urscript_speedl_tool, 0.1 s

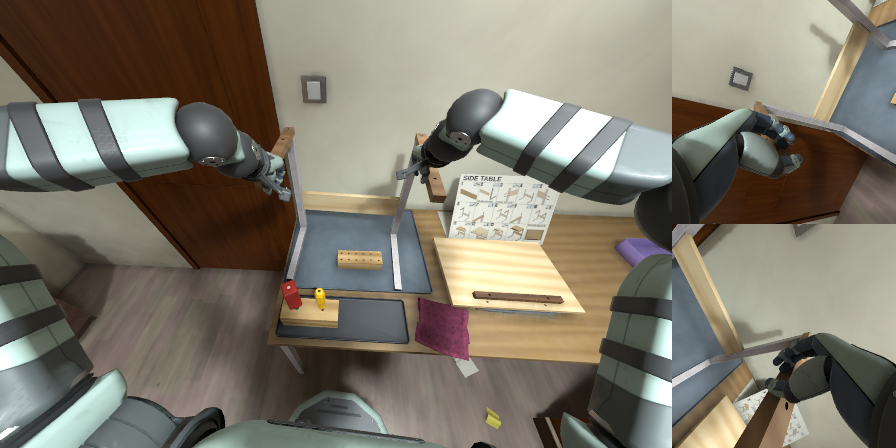R 218 342 474, 27 95 15, -9 -12 99, 18, tips 13 24 104, 20 55 106, 5 55 105, -8 34 55. L -154 340 428, -23 95 20, -29 13 -95, 18, tips 13 -24 104, 20 -54 105, 5 -55 105, -8 -34 55. Base. Head 6 48. Camera 822, 0 74 67, 100 0 0

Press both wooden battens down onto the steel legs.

speedl(in_tool([0.000, 0.000, 0.000, 0.00, 0.00, 0.00]), a=5) # right
rq_move(197) # right
set_thumb([-0.001, 0.002, 0.010]) # right
set_index([0.000, 0.000, 0.000]) # right
set_middle([0.000, 0.000, 0.000]) # right
set_ring([0.000, 0.000, 0.000]) # right
speedl(in_tool([-0.010, 0.004, 0.012, 0.00, 0.00, 0.00]), a=5) # left
rq_move(199) # left
set_thumb([0.000, 0.000, 0.000]) # left
set_index([0.000, 0.000, 0.000]) # left
set_middle([0.000, 0.000, 0.000]) # left
set_ring([0.000, 0.000, 0.000]) # left
set_base([0.000, 0.000, 0.00])
set_head([0.00, 0.00])
